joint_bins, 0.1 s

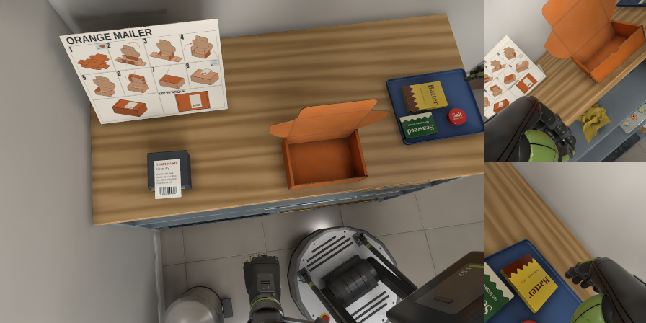R joints 20 109 -30 114 86 -40 29, 410 -468 162, 1 2 -100, 100 -9 0, 96, tips 15 -10 124, 21 104 124, 4 104 125, -13 104 122, -27 100 105. L joints 40 113 -37 134 109 -44 -4, 328 324 203, 1 0 -100, -86 51 0, 0, tips 15 -43 124, 21 -53 125, 4 -50 125, -13 -51 121, -28 -53 110. Torso joints 437. Base. Camera 417 347 1026, 20 -13 -97, -52 -85 1

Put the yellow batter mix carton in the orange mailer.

128 128 128 128 128 128 128 254 128 128 128 128 128 128 128 128 128 128 128 128 128 128 128 128 128 128 128 128 128 128 0 128 128 128 128 128 128 128 128 128 128 128 128 128 128 128 128 128 126 129
